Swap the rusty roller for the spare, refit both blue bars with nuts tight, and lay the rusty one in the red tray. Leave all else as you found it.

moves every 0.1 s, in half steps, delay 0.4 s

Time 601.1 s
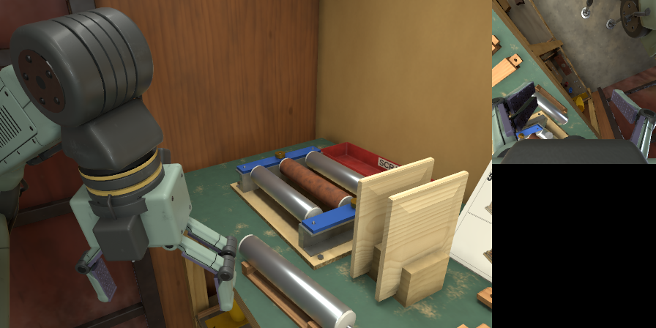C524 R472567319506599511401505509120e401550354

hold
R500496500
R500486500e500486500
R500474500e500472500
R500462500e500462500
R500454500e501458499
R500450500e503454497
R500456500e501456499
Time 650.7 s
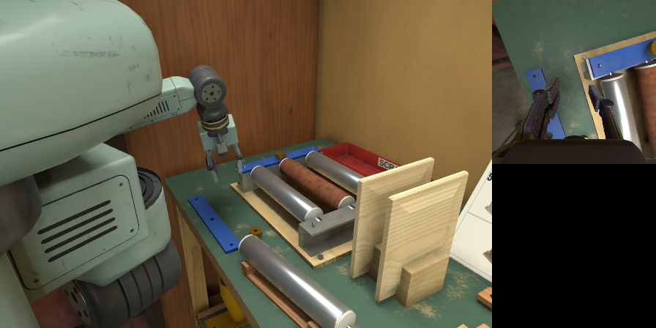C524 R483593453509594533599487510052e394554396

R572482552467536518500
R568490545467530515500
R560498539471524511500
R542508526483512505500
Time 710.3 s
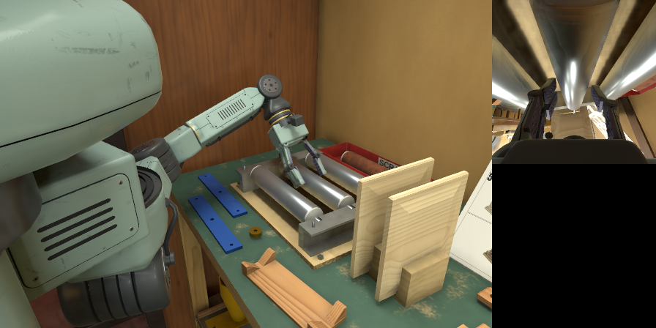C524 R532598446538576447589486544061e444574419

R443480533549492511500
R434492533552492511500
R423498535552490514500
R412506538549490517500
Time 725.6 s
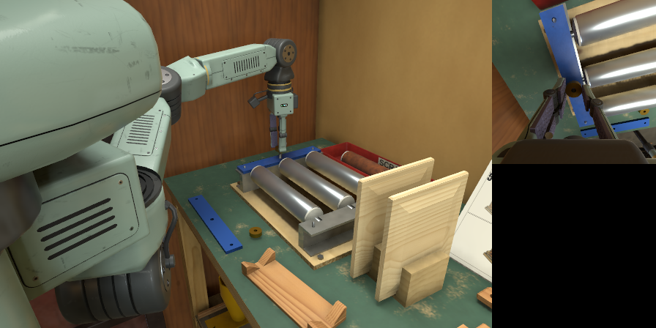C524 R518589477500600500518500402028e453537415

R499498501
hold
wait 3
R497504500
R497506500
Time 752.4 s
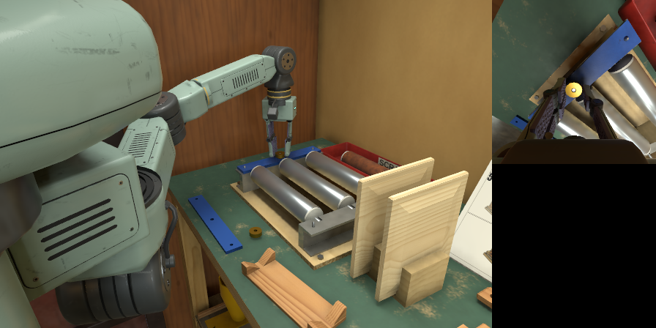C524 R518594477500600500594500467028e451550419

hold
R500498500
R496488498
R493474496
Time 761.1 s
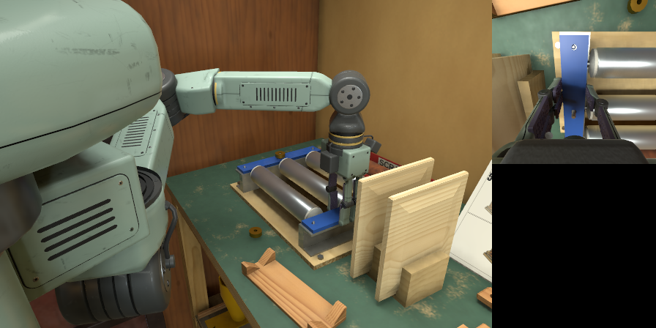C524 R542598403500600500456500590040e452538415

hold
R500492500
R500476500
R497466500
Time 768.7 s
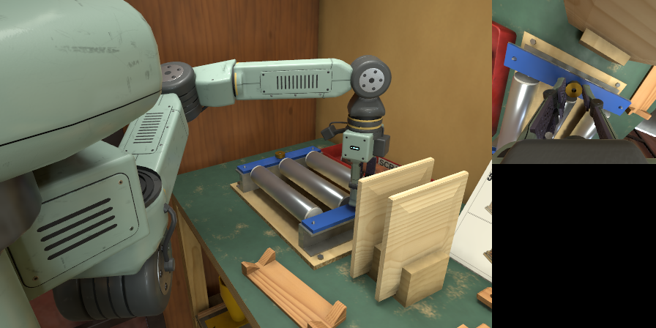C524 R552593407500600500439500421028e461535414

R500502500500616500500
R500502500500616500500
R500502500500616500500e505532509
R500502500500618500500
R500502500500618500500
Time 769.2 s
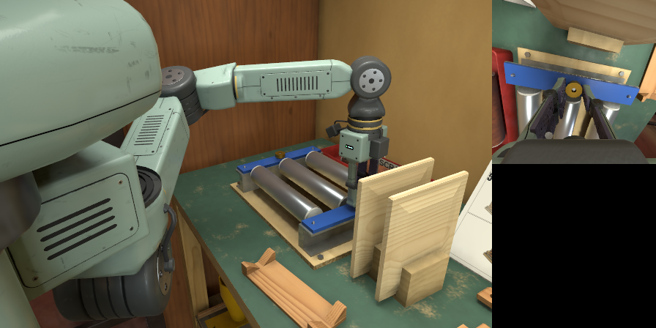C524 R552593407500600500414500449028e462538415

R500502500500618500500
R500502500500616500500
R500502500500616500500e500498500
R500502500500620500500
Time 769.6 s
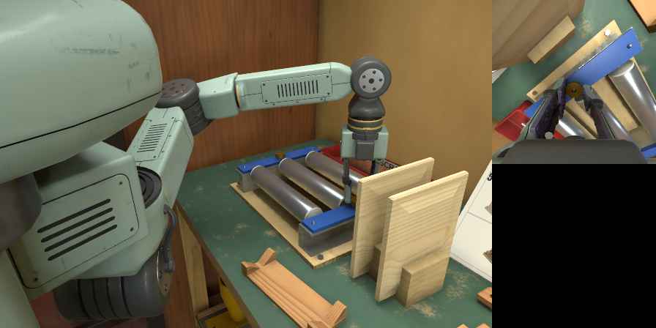C524 R552593407500600500406500534028e463545417

R500502500500618500500e500502500
R500502500500618500500e496494498
R500502500500616500500
R500502500500620500500
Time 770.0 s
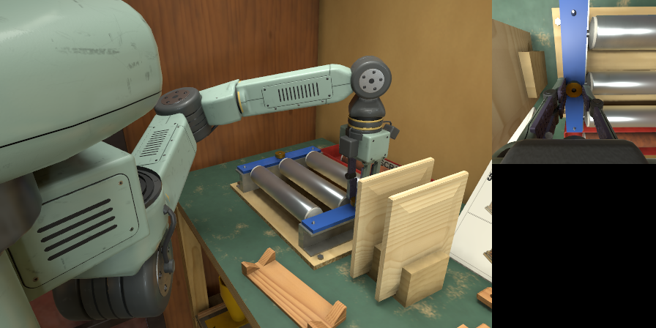C524 R552593407500600500468500595028e464547418

R500502500500618500500e496492498
R500502500500616500500
R500502500500620500500
R500502500500620500500e499504501
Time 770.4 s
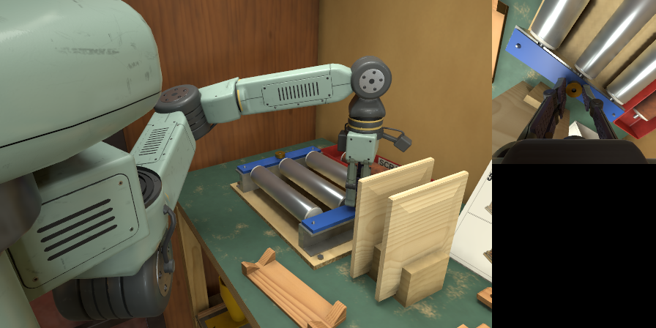C524 R552593407500600500554500584028e464547418

R500502500500616500500e497486497
R500502500500616500500
R500502500500620500500
R500502500500620500500
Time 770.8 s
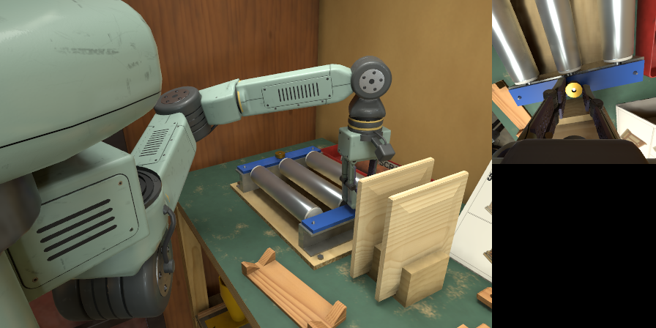C524 R552593407500600500599500510028e464548418

R500502500500610500500
R500502500500568500500
hold
R500502500500504500500
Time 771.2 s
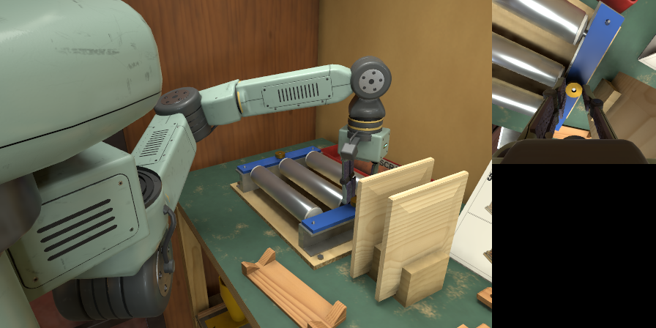C524 R552593407500600500571500429028e464549418

hold
R500502500500500500510
R500502500500500500508
hold
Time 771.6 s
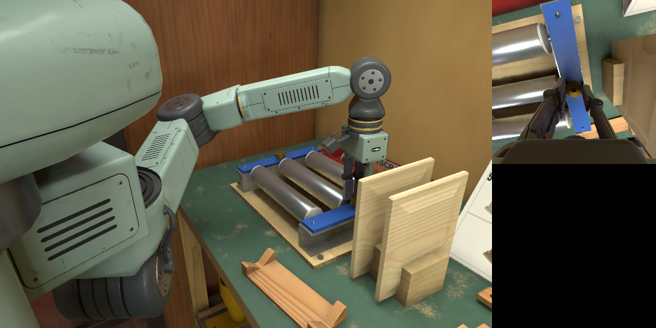C524 R552593407500600500525500403028e464552419

hold
R500498500500490500500
R500498500500450500500e492466494
R500500500500406500500e487446490
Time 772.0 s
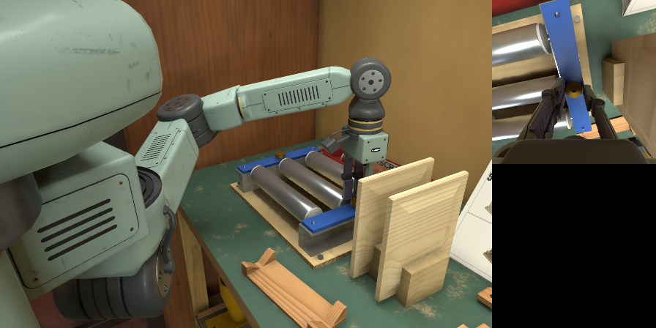C524 R552594407500600500524500403036e464552419

R500498500500384500500
R500498500500382500500
R500500500500382500500e496484496
R499500501500380500500
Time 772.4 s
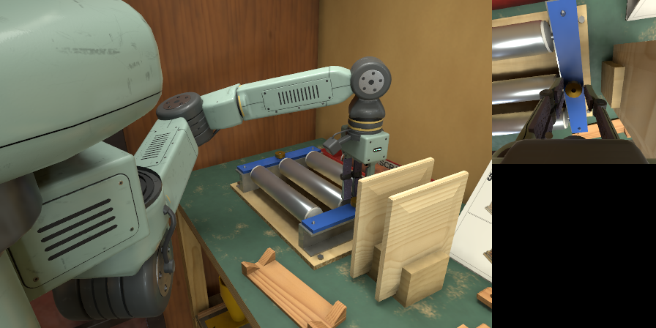C524 R552594407500600500539500408036e464549418

R500500500500382500500
R500500500501384499500
R500500500501382499500
R500498500499382499500e496488496
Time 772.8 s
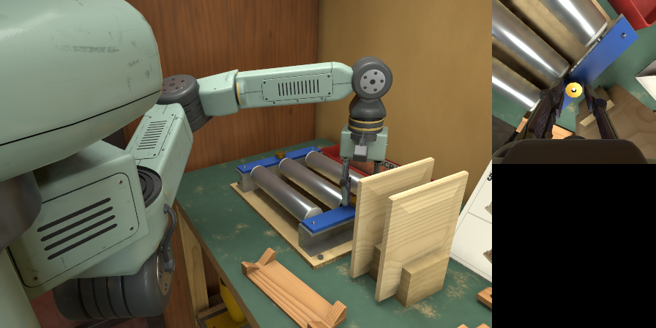C524 R552593407500600500596500472036e463542416

R500500500499384499500e498512504
R500500500500384500500e500508503
R500500500500382500500e500500500
R500500500500380500500e500502500
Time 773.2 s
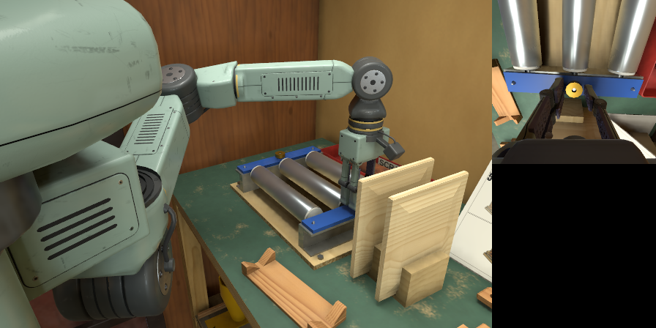C524 R552593407500600501581500558036e462536414

R500500500500382500500e501496499
R500500500500384500500e501504501
R500500500500384500500
R500502500500382500500e500500500
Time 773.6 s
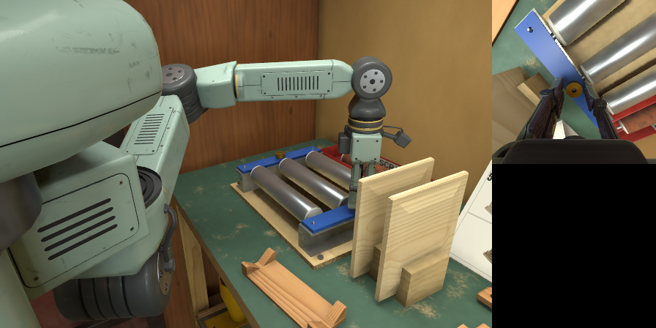C524 R552593407500600500506500600036e462536415

R500500500500382500500e501504501
R500500500500384500500e500500500
R500500500500382500500e501504501
R500500500500382500500
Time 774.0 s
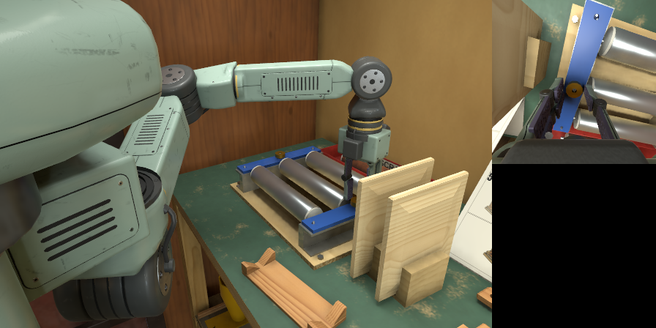C524 R552593407500600500426500567036e462536414

R500500500500382500500e500500500
R500498500500392500500e500506503
R500500500500430500500
hold
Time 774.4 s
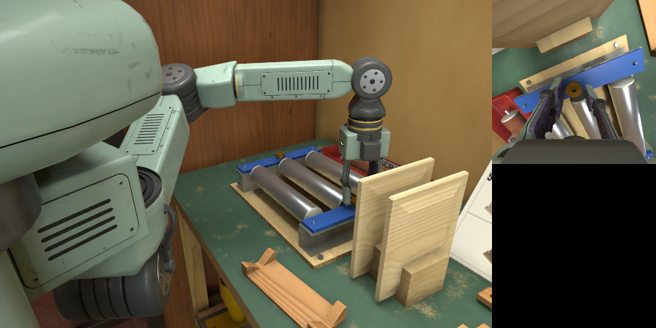C524 R552593407500600500400500495036e462537415

hold
R500500500500500500500
hold
R500500500500500500464
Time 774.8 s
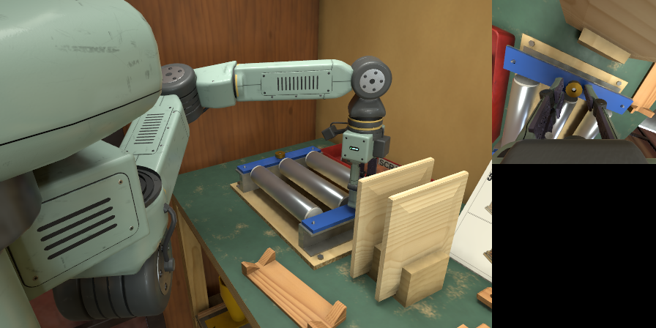C524 R552593407500600500438500422036e462536415

hold
hold
hold
hold
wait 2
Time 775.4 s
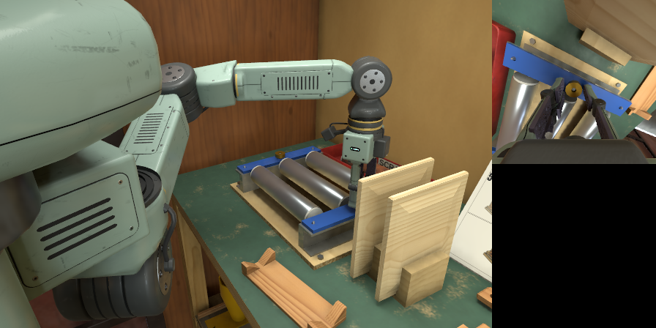C524 R552593407500600500439500421031e462536415

hold
R500500500500508500500
R500500500500550500500
R501500499500594500500
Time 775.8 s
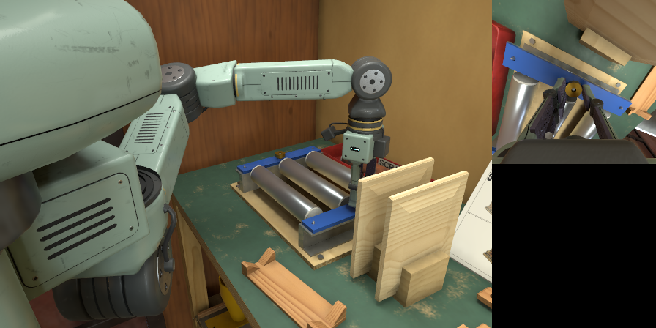C524 R552593407500600500439500421028e462536415

R501500499500614500500
R501500499499618499500
R500500500500616500500e504536510
R501500499500618500500
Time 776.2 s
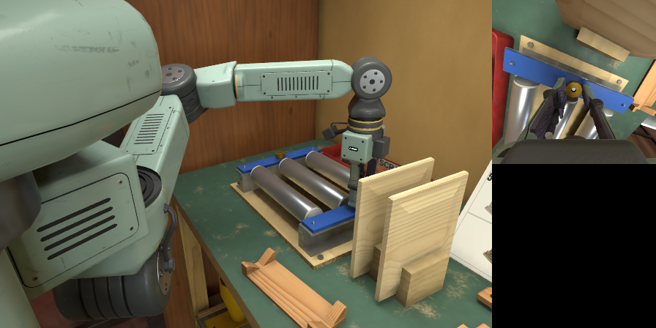C524 R552593407500600500427500432028e462537415

R501500499499618501500
R501500499499618501500
R500500497500618500500e500502500
R499500499500616500500e499494499
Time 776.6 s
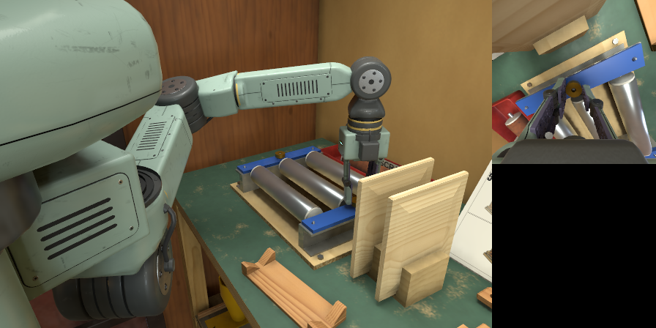C524 R552593408500600500401500513028e463544417

R499500499500618500500
R499500499499618501500e501508501
R499500499499616501500e500488497
R499500499500618500500
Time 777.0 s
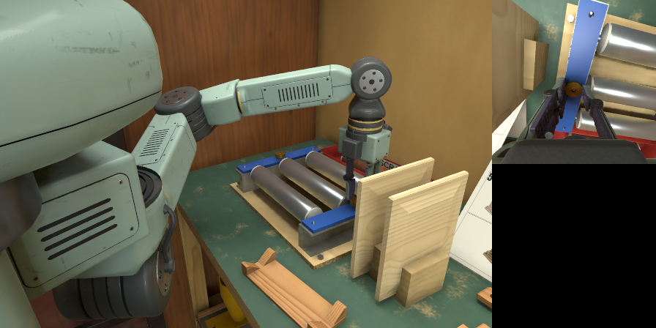C524 R552593408500600500438500579028e463547418

R499500499500618500500
R499500499501620501500e501496499
R499500499501618501500e497486497
R499500499500618500500
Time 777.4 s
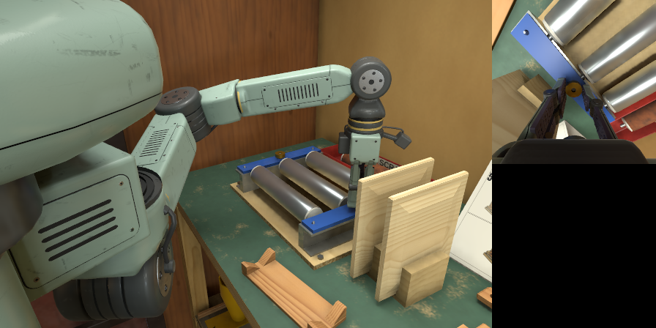C524 R552593407500600500534500594028e463547418

R500500500500618500500e501506501
R500500500500618500500e499494499
R499500501500618500500
R499500501500616500500
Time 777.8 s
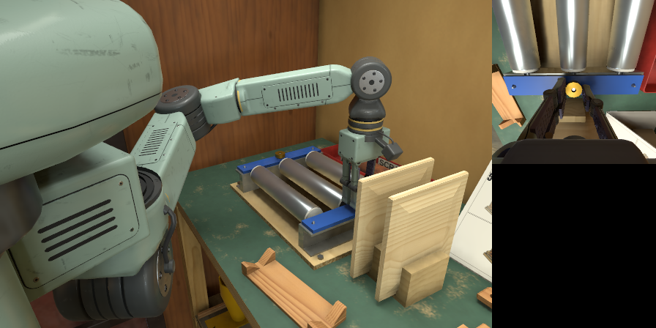C524 R552593407500600500595500532028e463547418

R500500500500618500500
R500500500500608500500
R500500500500566500500
R500500500500524500500
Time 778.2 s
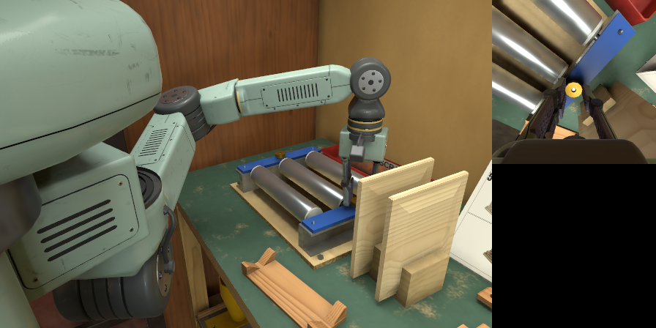C524 R552594407500600500584500446028e463548418

hold
hold
hold
hold
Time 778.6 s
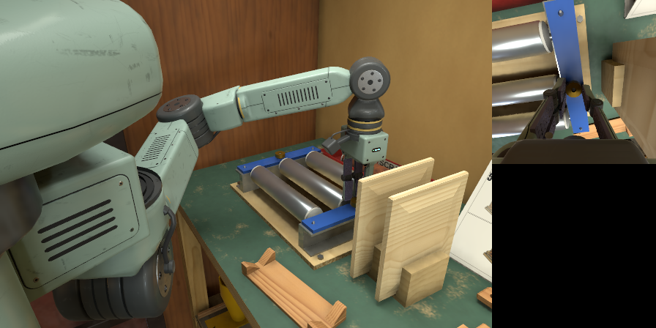C524 R552594407500600500526500404028e464552419

hold
R501500499
hold
hold
R501500499500500500510
R501500499500500500508
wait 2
R499500501500472500500e497482497
R499500501500426500500e489450491
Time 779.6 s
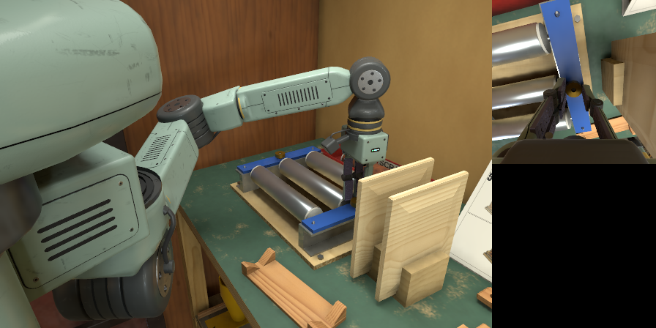C524 R552594407500600500525500403028e464552419

R500498500500394500500
R500498500500382500500
R500500500500380500500
R500500500500382500500e499486496
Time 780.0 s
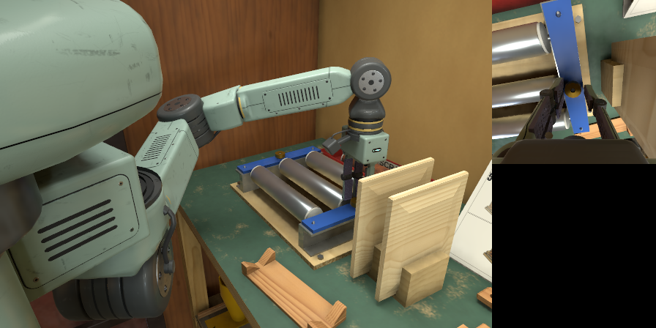C524 R552594407500600500533500406036e464551418

R500498500500384500500
R500500500500382500500
R499500501500382500500
R499500501500382500500e496478493
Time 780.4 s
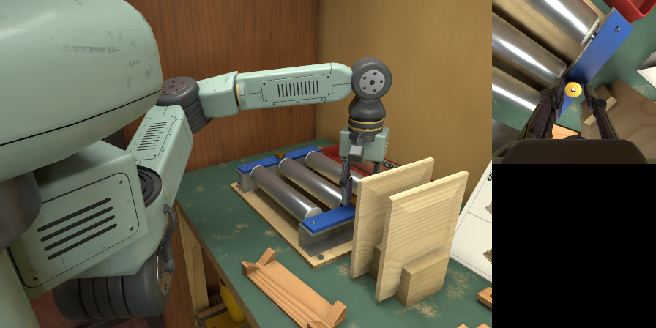C524 R552593407500600500588500452036e463542417

R500498500500384500500e499488496
R500500500500382500500e500508503
R500500500501384499500
R500500500500380500500e500508503
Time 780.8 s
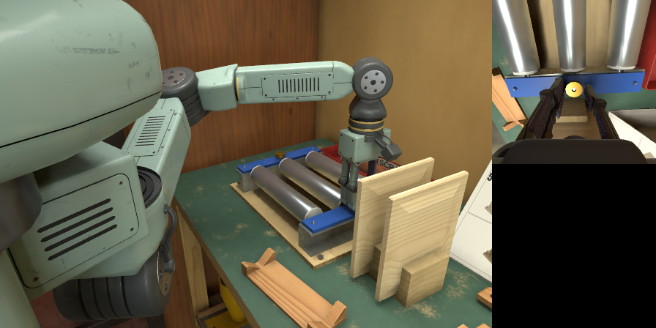C524 R552594407500600500587500549036e462537415

R500500500500382500500
R501502501500382500500e499496499
R500500500500382500500e500502500
R501500499500382500500e500500500
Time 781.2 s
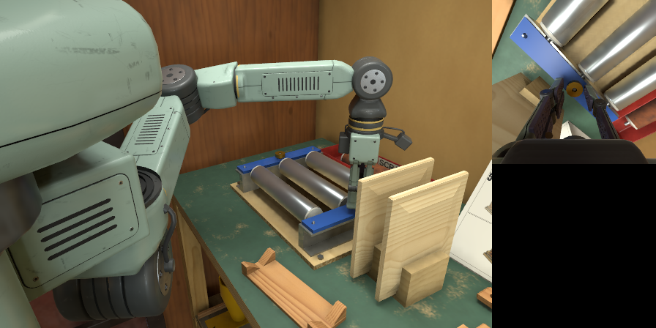C524 R552593407500600500517500598036e462536414

R500500500500380500500e500506503
R500498500500380500500
R500500500500384500500e499506501
R500500500500382500500e500508503
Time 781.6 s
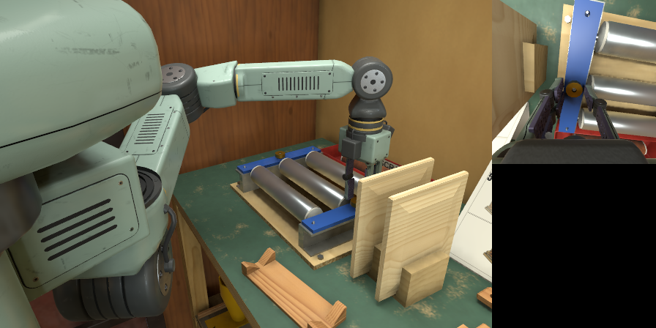C524 R552593407500600500434500575036e462536415

R500502500500384500500
R500500500500382500500e499496499
R499500499500410500500e500510503
R500502500500458500500
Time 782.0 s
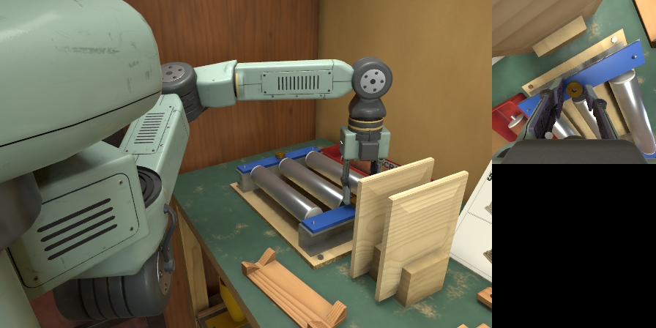C524 R552593407500600500400500494036e462537415

R500500500500490500500
hold
hold
R500500500500500500464
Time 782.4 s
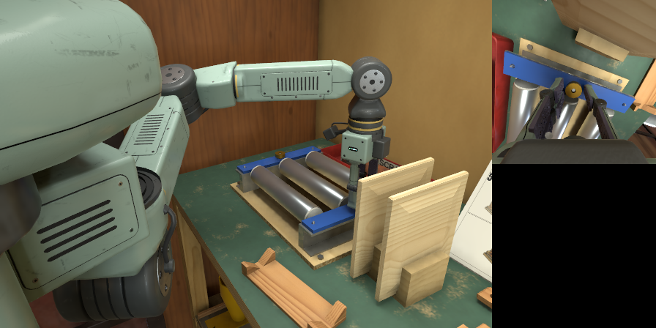C524 R552593407500600500436500424036e462537415

hold
hold
hold
hold
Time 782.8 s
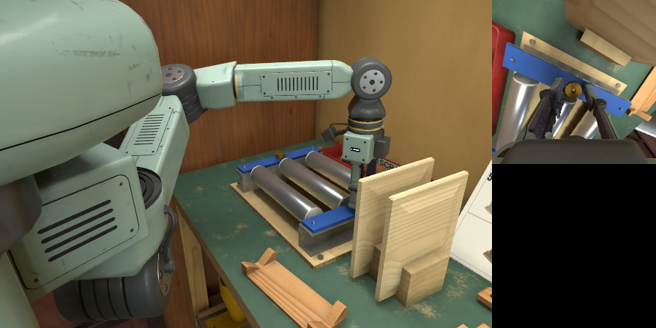C524 R552593407500600500439500421036e462537415

hold
hold
hold
R500500500500526500500
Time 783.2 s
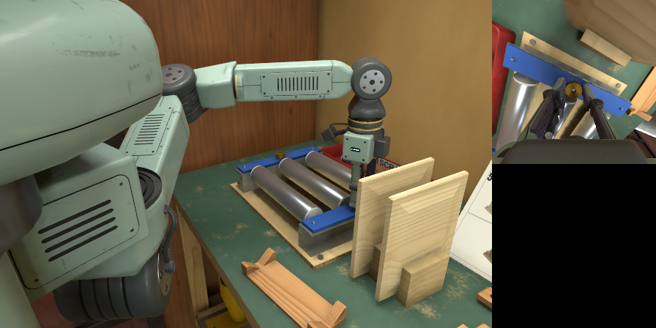C524 R552593407500600500439500421029e462536415

R500500500500574500500
R500500500500608500500
R500500500500618500500
R500500500500618500500
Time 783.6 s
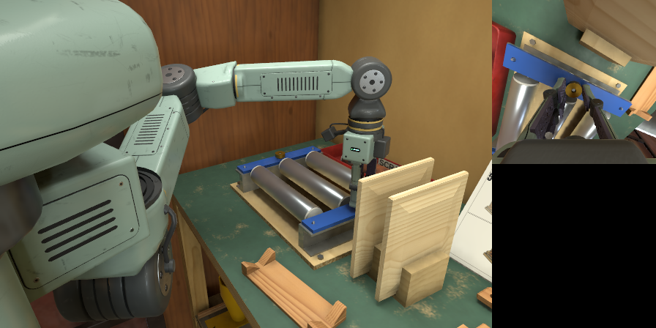C524 R552593407500600500439500421028e462536415

R500500500500618500500
R503500500500618500500e508534509
R503500500500616500500
R503502500500618500500
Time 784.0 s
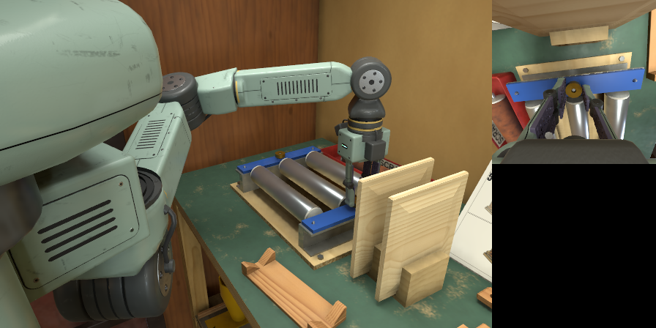C524 R552593407500600500402500479028e462541416

R501502499500620500500e503490497
R501502499500618500500
R501502499500616500500
R503502497500620500500e501496499
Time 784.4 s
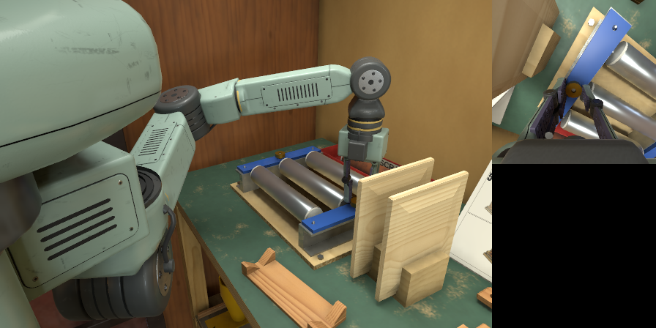C524 R552593407500600500416500554028e463548418

R503502497500620500500
R503502497500620500500
R503502497500618500500e503500500
R502502496500618500500e497486497
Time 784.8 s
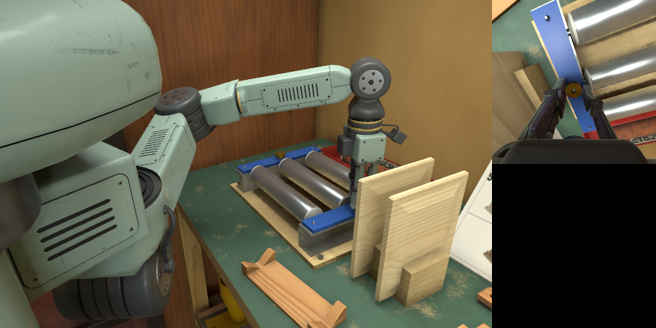C524 R552594408500600500500500600028e464549418

R500502497500618500500
R500502497500620500500
R500502497500620500500e499492499
R500502497499618501500
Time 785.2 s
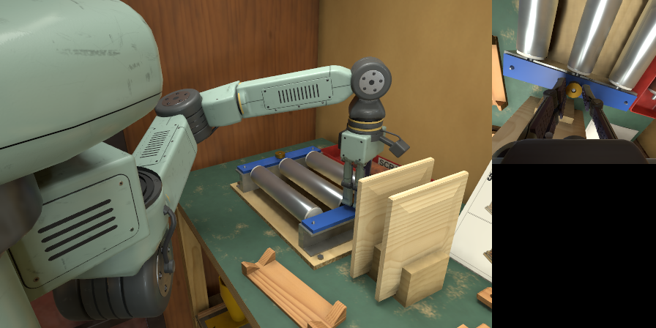C524 R552594408500600500579500562028e464548418

R500502497499618501500
R500502497499616501500
R500502497500618500500
R499502499500592500500
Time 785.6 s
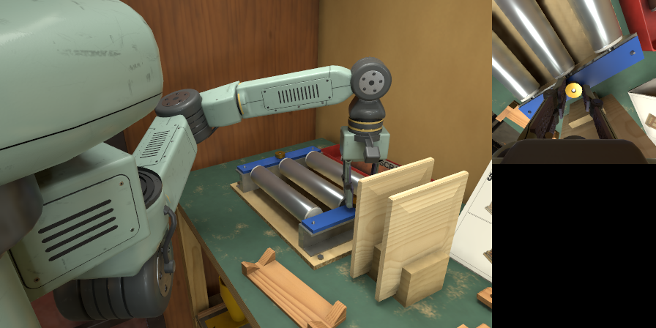C524 R552594408500600501597500477028e463548418

R499502499500546500500
hold
hold
R499502499500500500510
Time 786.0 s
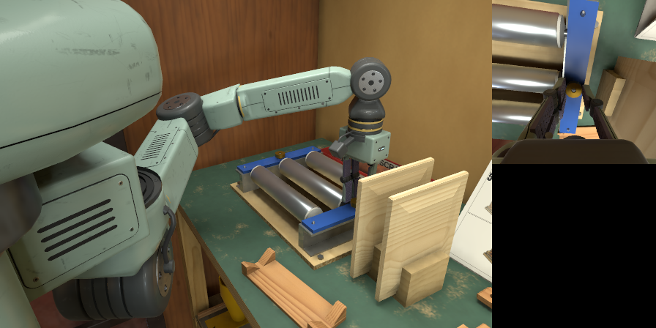C524 R552594407500600500544500410028e464552419

R499502499500500500508
R500500500
hold
R500500500500492500500
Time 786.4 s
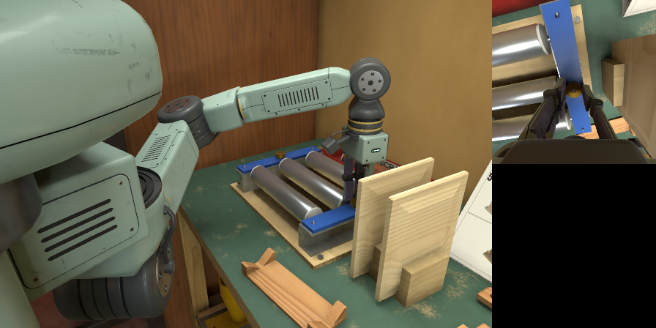C524 R552594407501600500525500403028e464553419

R500498500500450500500e493460493
R500496500500406500500e489440488
R500496500500388500500
R500500500500382500500
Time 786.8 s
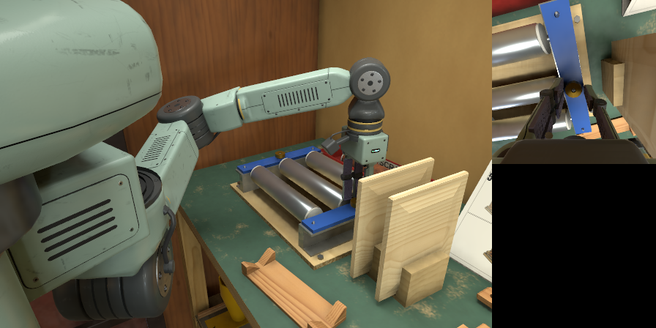C524 R552594407501600500525500403036e464553419

R500500500499382499500e499484496
R500498500499384499500
R500500500500384500500
R500500500500382500500
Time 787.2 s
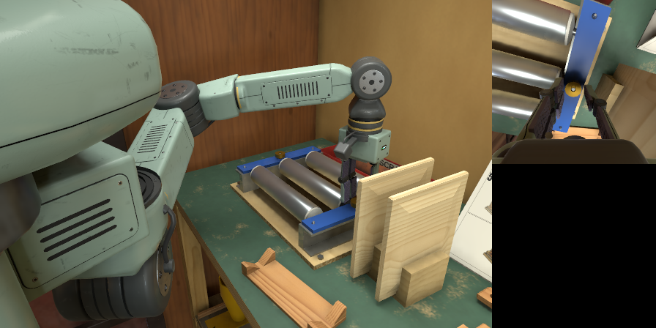C524 R552593407500600501574500433036e463544417

R500500500500382500500
R499500501500384500500e497484494
R500500500500384500500e500508503
R500500500499382499500e500508503
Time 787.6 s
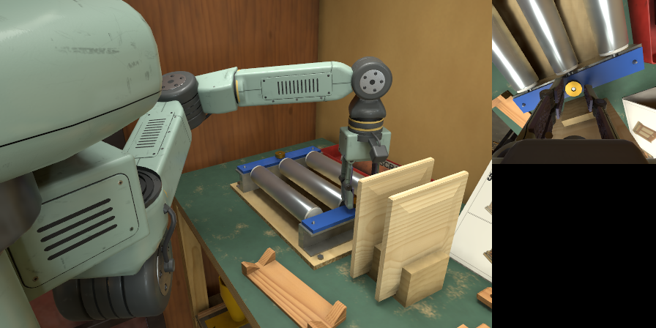C524 R552593407500600500599500516036e462539416

R500500500500384500500e499502501
R500500500500382500500e501504501
R500500500500384500500
R499500501500382500500e499504501
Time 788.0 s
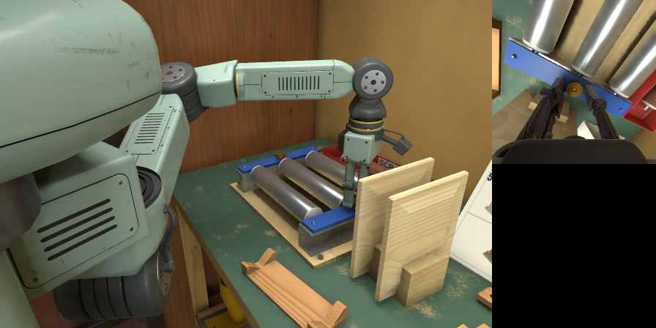C524 R552593407499600500558500581036e462536415

R500500500500384500500
R501504499500392500500e500500500
R500502500500432500500
R500500500500478500500
